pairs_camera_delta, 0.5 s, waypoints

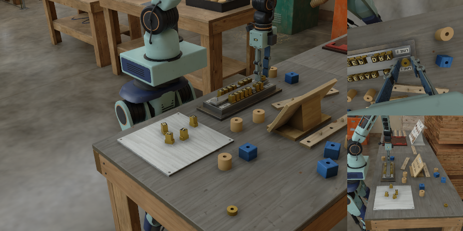R 348 -165 1616, 7 88 47, 71 -38 59, 38. Base. Camera 704, -7 -88 -47

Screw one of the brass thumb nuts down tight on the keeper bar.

position x=+0 y=+0 z=+0 rotation rx=-1.1 ry=-14.3 rz=-7.7 grip=-15
